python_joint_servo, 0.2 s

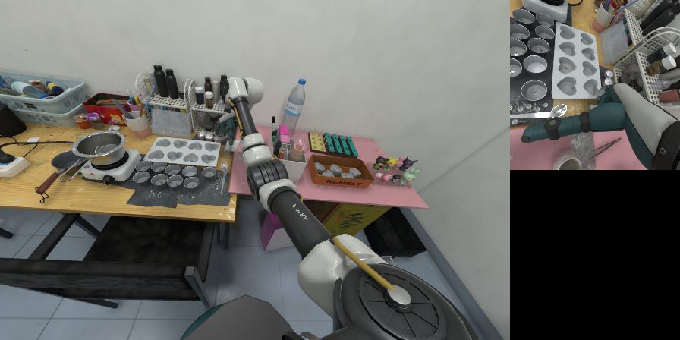R joints 73 20 58 25 -99 -27, 668 -381 102, -23 -5 -97, 91 34 -23, 96, tips 95 -23 82, 20 42 63, 2 134 117, -13 102 122, -21 37 55. Torso joints 172. Base. Head -38 36. Camera 169 -57 543, 49 -49 -72, -60 -79 13
arm.servo_j([1.282, 0.349, 1.006, 0.439, -1.736, -0.472])
arm.gripper.move(0.096)
arm.move_thumb(0.095, -0.023, 0.082)
arm.move_index(0.020, 0.042, 0.063)
arm.move_middle(0.002, 0.134, 0.117)
arm.move_ring(-0.013, 0.102, 0.122)
arm.move_little(-0.021, 0.037, 0.055)
torso.move(0.172)
base.move(0.000, 0.000, 0.000)
head.move(-0.661, 0.628)

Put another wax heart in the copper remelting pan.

arm.servo_j([1.275, 0.460, 1.106, 0.543, -1.810, -0.498])
arm.move_thumb(0.095, -0.023, 0.083)
arm.move_index(0.020, 0.041, 0.064)
arm.move_middle(0.005, 0.139, 0.113)
arm.move_ring(-0.013, 0.099, 0.123)
